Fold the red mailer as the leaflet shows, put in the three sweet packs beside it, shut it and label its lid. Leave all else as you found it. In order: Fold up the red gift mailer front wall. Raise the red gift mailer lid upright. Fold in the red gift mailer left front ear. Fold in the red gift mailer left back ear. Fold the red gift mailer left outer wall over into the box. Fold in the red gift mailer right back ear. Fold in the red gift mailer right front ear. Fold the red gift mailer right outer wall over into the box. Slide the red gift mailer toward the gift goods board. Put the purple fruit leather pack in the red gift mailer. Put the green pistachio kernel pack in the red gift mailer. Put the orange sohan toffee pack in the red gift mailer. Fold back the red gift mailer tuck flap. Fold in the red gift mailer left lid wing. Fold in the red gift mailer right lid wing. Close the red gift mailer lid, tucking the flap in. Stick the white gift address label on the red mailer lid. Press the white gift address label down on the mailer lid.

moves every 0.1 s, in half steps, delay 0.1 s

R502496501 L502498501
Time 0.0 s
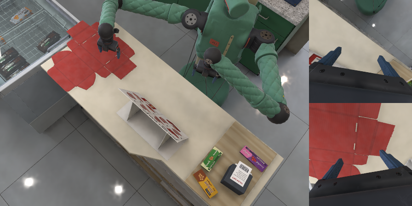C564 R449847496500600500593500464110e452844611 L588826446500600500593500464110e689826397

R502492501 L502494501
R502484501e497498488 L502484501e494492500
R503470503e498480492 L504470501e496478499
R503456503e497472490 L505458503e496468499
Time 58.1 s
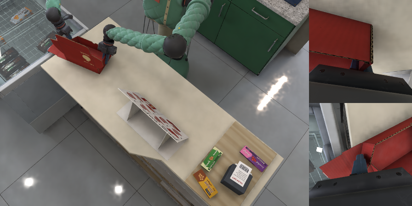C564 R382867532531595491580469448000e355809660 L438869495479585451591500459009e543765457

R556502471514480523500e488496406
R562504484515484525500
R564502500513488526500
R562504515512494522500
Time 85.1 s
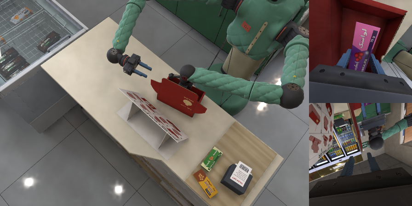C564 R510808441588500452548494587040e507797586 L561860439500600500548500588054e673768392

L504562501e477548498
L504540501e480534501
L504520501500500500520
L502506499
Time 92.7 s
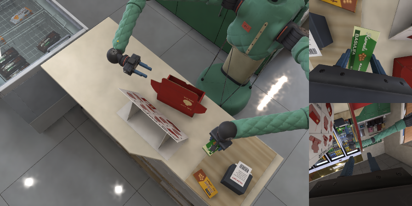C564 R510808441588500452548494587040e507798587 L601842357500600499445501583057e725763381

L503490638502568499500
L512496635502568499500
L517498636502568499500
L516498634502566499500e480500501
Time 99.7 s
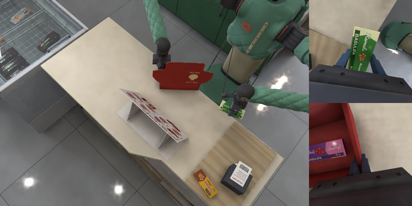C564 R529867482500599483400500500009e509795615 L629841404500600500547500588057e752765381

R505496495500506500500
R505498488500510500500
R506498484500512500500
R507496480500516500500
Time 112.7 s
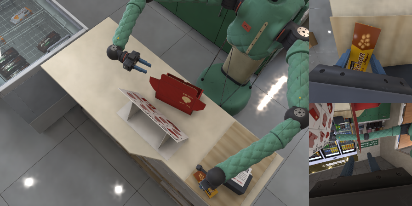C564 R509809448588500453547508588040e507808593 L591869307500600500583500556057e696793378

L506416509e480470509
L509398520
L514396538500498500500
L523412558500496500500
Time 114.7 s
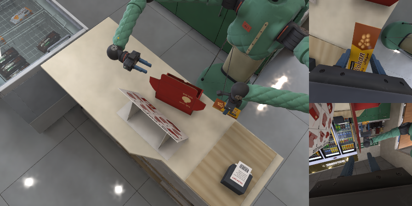C564 R509809448588500453547509588040e506808593 L619840411500600499548501588057e739761381

L417510596e369484505
L406510576e366494508
L397512566e361500513
L392512561e360504520
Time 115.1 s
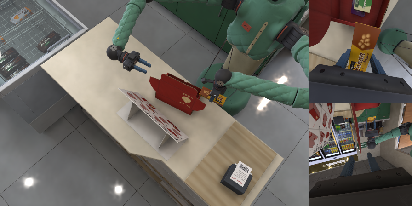C564 R509809448588500453547509588040e507808593 L598843429501600500547500588057e712757384

L395512556e368508526
L393512557
L395514548
L398516539
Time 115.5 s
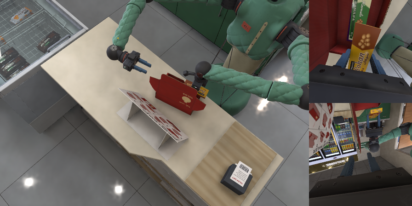C564 R509809448588500453547509588040e507808593 L575847441501600500546500589057e686758390

L418516527
L444512517e434518523
L475504507e462512514
hold
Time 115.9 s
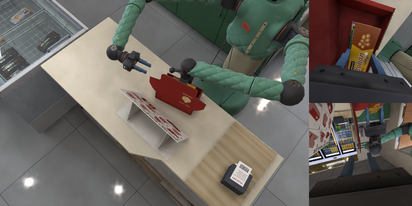C564 R509809448588500453547509588040e506808593 L561850446500600500547500589057e673760395

hold
hold
hold
hold
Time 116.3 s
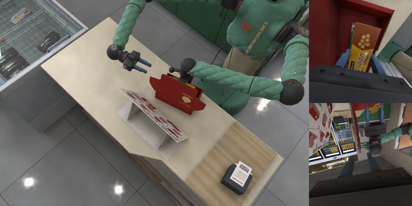C564 R509809448588500453547509588040e507808593 L561850446500600500547500588057e673760395

L498520494
L497544488
L496562486
L496564486
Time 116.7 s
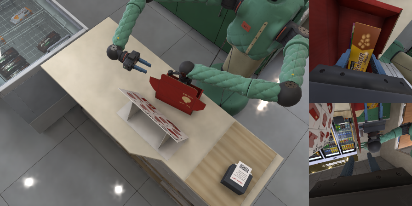C564 R509809448588500453547509588040e506808593 L560859444500600500547500588057e671766394

L499548490
L501526498498500501517
L502508501
hold
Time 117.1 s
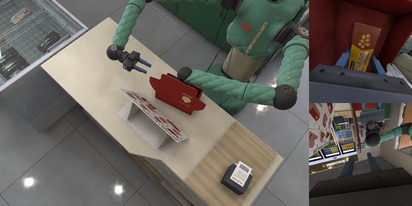C564 R509809448588500453547509588040e506808593 L560866442500600499547501589063e670769393

hold
L502494499
L503476503
L508454506e497488505
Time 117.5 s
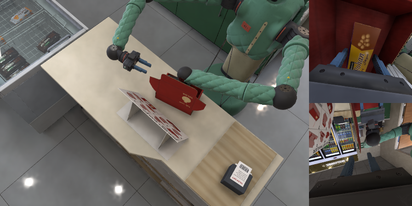C564 R509809448588500453547508588040e507808593 L560865443500600499547501588074e670769394

L515428511e508470506
L527412509500500500466e519464503
L549418498e541470491
L571432479e563476480
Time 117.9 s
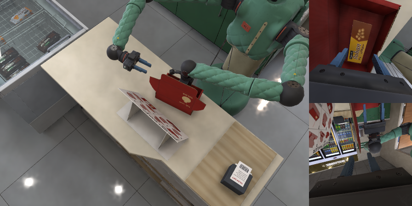C564 R509809448588500453547509588040e507808593 L565848444500600499547501589066e677759393

L585444470502500501500e580484473
L590446464e588488473
L583442462503500505500e594496473
L576432458507498511500e605500473
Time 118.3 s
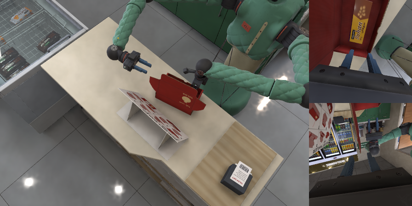C564 R509809448588500453547509588040e507808593 L583836436497600501547501588040e699754388

L571428457508500514500
L569424455508500516500
L567426456510500516500
L561426455508500516500e598520489
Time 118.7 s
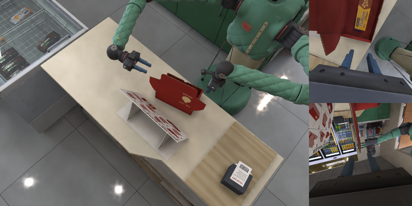C564 R509809448588500453547509588040e507808593 L598821427485599507546501589040e726756383

L543438450506498515500e579516494
R508496498 L517456446504496515500e548518496
R524498488 L478484438500492515500e506520492
R541498475 L449508433497490511500e471518491
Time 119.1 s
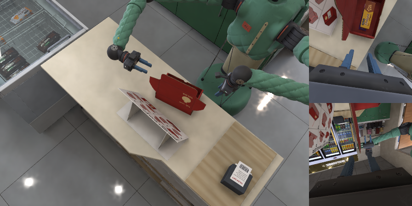C564 R511809447588500453547509588040e506808592 L601812415473596509543504590040e739758382

R546498471502500499500 L446516444496492509500
R541498475 L461512461496494507500
R528494489 L482502480497496505500
hold
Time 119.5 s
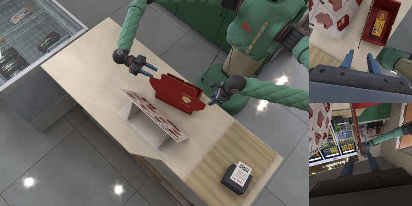C564 R519809441588500453547508588040e507808590 L592815405468595506539507592040e735760381

hold
hold
hold
L502500499
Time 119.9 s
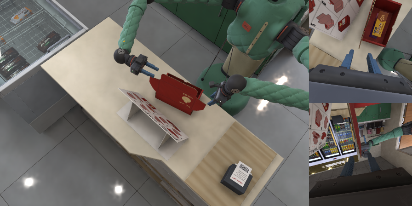C564 R519809442588500453547508588040e507808590 L592814405468595505538508592040e735760381

R507496496 L498508499500504500500
R518496489502500499500 L489522497502510499500
R529496484 L481538497501512498500
R536496480502500499500 L477552498501510498500e454526491
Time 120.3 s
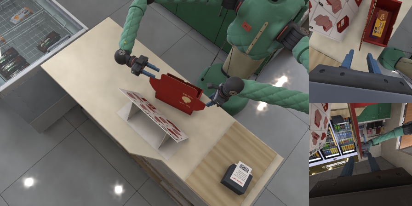C564 R522809440588500453547507588040e507808589 L589819405469595508544507590040e731763380

R537496482 L482550501500506500500e461522494
R531496486 L488536503
R521496493 L497520505
hold
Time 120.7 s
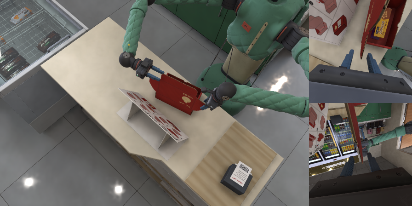C564 R528809436588500453547506588040e507808587 L585828405470595509546507588040e727766379

L502500501
hold
R502498499500500500460 L502498499500500500460
hold
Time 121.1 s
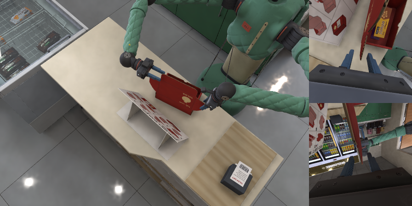C564 R528809436588500453547506588040e507808587 L585829405470595509546507588040e727766379

hold
hold
hold
hold
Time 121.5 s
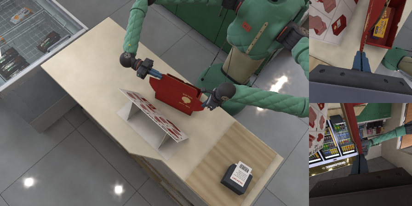C564 R528809436588500453547506588002e507808587 L585829405470595509546506588002e727766379

hold
hold
R504496501500500500500
hold
R505494503
R505492503 L504494501500500500500
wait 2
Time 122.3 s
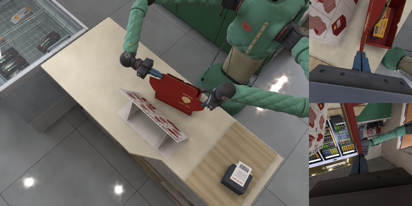C564 R528808437588500453547506588002e507808587 L586828405470595509546506588002e727766379

L502498499
R504496501498500501500e501504479
R505498505486500508500e501508487
R509498510467500517500
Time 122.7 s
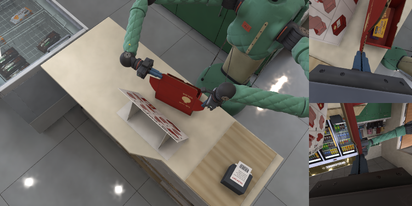C564 R528808437588500453547508588002e507808588 L585828405470595509546506588002e727765379

R512504515447500528500
R513502519431500537500
R514512521422498541500e503546503
R513514519418498542500
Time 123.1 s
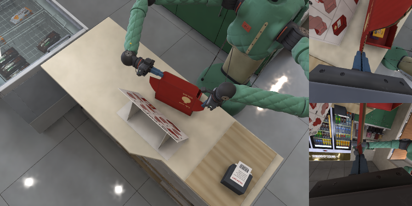C564 R530810440588500452540553575002e507815591 L585828405470595508546507588002e727766379

R512516515420498541500
R512520513420500541500
R509522510418500542500
R508524506420498541500e510556483
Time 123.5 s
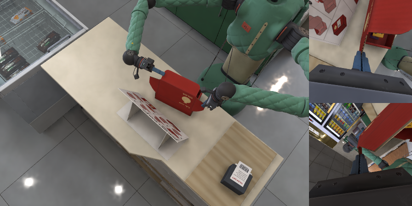C564 R532815443588500452516594529002e508827594 L585828405470595508546507588002e727766380

R504524501422498543500e511552479
R504524499422500543500e511556472
R503522495429500537500e511552472
R500518494436498533500
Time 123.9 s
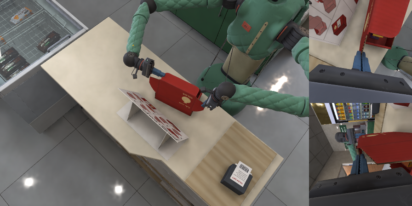C564 R532820443588500452485595472002e510837592 L585829405470595508546507588002e727766379

R501510496460500523500
R504504499482500511500
hold
R504498501499498502500
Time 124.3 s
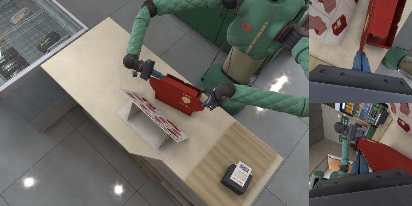C564 R531822443588499452473582449002e511841591 L585829405470595508546507588002e727766379

hold
hold
R504498501501498502528
hold
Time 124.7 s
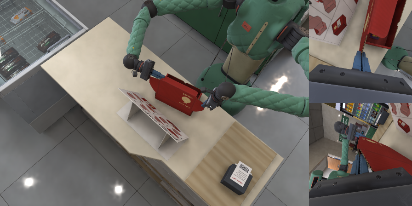C564 R531822443588499452473581449003e511841591 L585829405470595508546507588002e727766379

hold
hold
R501496502502500499500
R484492510507500496500
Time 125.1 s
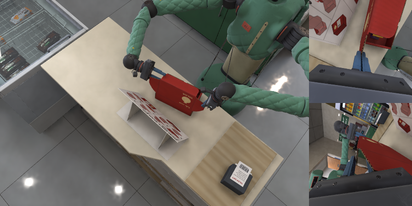C564 R531822443588500453473582449030e511841591 L585828405470595508546507588002e727766379

R462484520509500496510
R433474528502500501500
R418466527492498510500
R429466521481490530500
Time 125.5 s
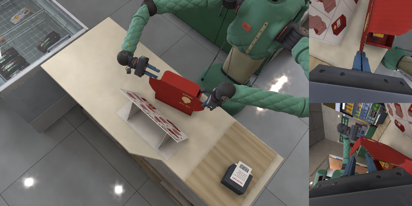C564 R518818448588501453472582450030e510837592 L585828405470595509546506588002e727766379

R448470514470484553500e490452445
R470476510469478570500e490440445
R478480512471474578500e491434451
R480482511472474582500
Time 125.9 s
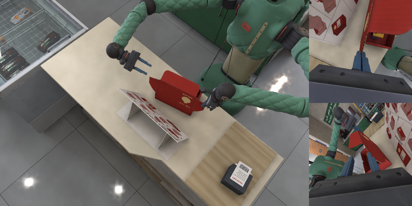C564 R509814450587534463451550429040e508825585 L585828405470595509546506588002e727766379

R478482512472474584500
R481486507476476581500
R488490501481476579500
R507506486500484572500
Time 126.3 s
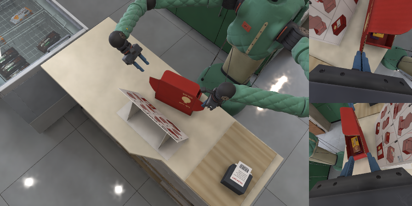C564 R504812452560573468450503414040e507813584 L585828405470595509546506588002e727766379

R526518473515494566500
R531522469520498553500
R527516476515500535500
R516506490509502518500
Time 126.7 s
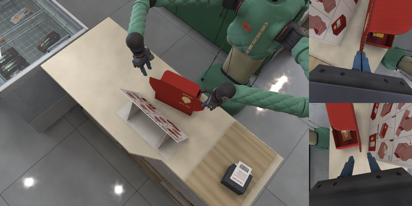C564 R509816446527594479453494412040e507804577 L586829405470595509546506588002e727766379

hold
R501496504
hold
hold
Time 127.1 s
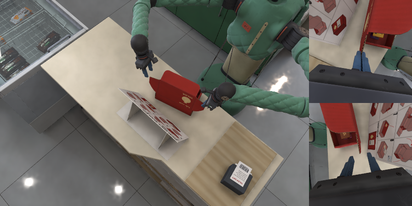C564 R510817446525595480453494412040e507804577 L586828405470595509546506588002e727766379

hold
hold
R502498499
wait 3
R506508498
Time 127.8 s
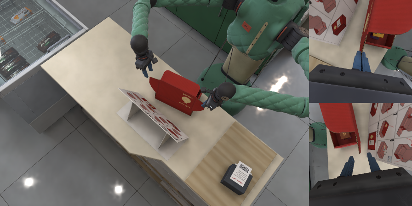C564 R510817446525595480453494412040e507804576 L585828405470595509546506588002e727766379

R509520496e502510483
R514536492e500512485
R516544492e502520483
R514540492
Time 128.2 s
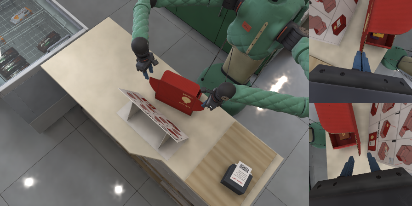C564 R511823444525595480453494412040e507806577 L586828405470595509546506588002e727766379

R511526495500500500460
R508512498
hold
hold
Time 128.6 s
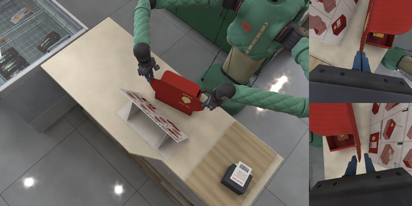C564 R513829443525595481453494412003e507808576 L586828405470595509546506588002e727766379

R502496501500502500500 L502496501501498502500
R506496507500514500500 L504498507501486502500
R511498512498532499500 L508498514501468504500
R520498520498552499500 L509496527501448504500e491478506
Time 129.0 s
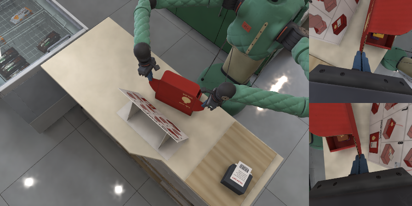C564 R513829444523595479446494416002e507808579 L586829405469595507539506592002e728765380

R525498525499568496500 L509496533503432503500e483462513
R531498523499576496500 L504498538503424505500
R534500518499576496500 L499500537503422503500
R534500512499576496500 L493498535503422503500
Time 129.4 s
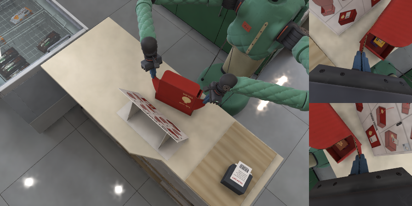C564 R519829448512594467412495453002e506808590 L587829412466594491489506599002e725755383

R537500507499578496500 L486500535503422505500e429460522
R540498502499580496500 L481498532503422505500e418458527
R539498498499576496500 L481498530502424506500e416466528
R538498494497572497500 L478498528502426506500e413472531
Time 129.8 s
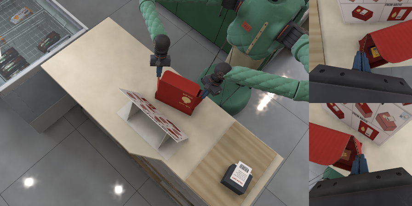C564 R526829450494593464401498512002e506805589 L584829419474593474435503576002e711745389

R536500495493566498500 L479500524498432509500
R532506504484548502500 L488504526489452513500
R527512516477526508500 L501512529479476516500
R523518525472510513500 L512518532472492518500
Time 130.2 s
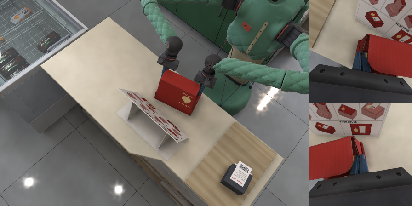C564 R531830449480591463413501550002e507806588 L580830423482591462410500543002e700740395

R520522528469500516500 L516522531468500519500
R517526525468498519500 L516526529468502519500e448490524
R516528521470498518500 L515528525467500517500
R513524517475498515500 L511524518472500513500
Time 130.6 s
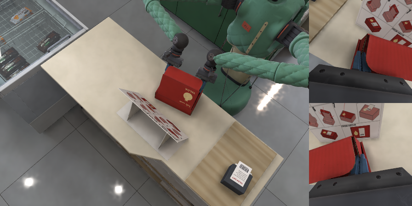C564 R535836455467574442415503553002e507814604 L583836430471574440409497540002e689734401

R511516512484500508500 L507518513482502509500
R509506504493500504500 L506508507491502504500
hold
hold
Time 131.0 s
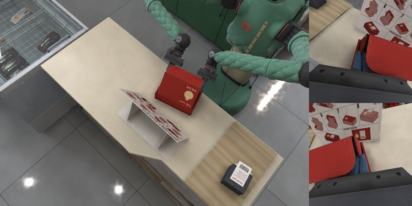C564 R536839458462565434415504553002e508818608 L584839432467565431409497541002e685734403

hold
R504498501502498499530
hold
R504496499
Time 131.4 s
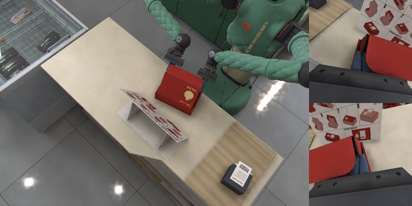C564 R537840458463565433415504552015e508818609 L585839432467565431409497541002e684734403

hold
hold
hold
R507488511501500502500e499490504
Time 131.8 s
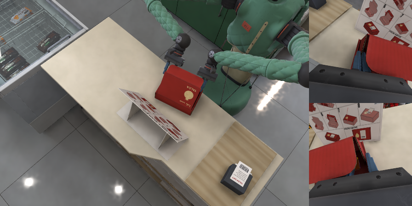C564 R537839458463565434415504552032e508818608 L584839433467565431409497541002e684734403

R513474526501498504500
R522454544503494503500
R531438562505488505500
R532430552514478507540
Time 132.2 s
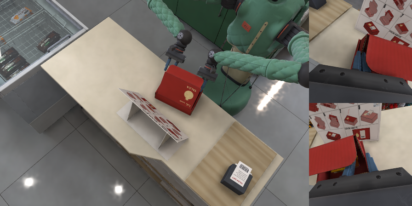C564 R540833465464565434413502549032e509812616 L584839433467565431409497541002e684734403

R528442522528464505540
R523450486543450505540 L501498498501500502500
R519458460553438507519e489448410
R517460448560432507500e488444383
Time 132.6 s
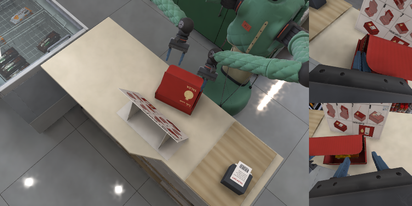C564 R545821467480579442402489519074e508801608 L584839433467565432409497541002e685735403

R514460451560432507500
R515460453560430507500
R517464452559430505500
R528478447555432496500
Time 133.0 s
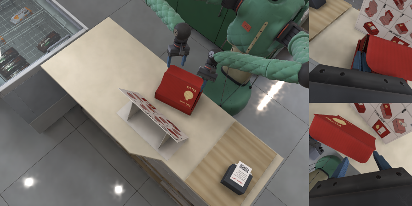C564 R547814456497597477408488462074e508790579 L584839432467565431409497541002e685734403

R546504440553434482500e532454351
R560526437553436472500e545432354
R566534437549442467500e556424359
R558542452538454472500e554442383
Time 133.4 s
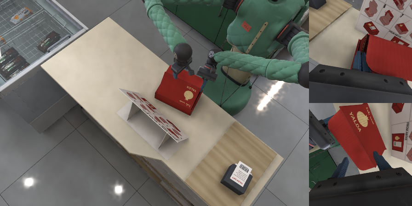C564 R555815445511598514434518427074e514780556 L584839432467565431409497541002e684734403

R542544479522472482500e537468426
R523540502510486491500e517492462
R512532513
R507518511 L501498504501500502530
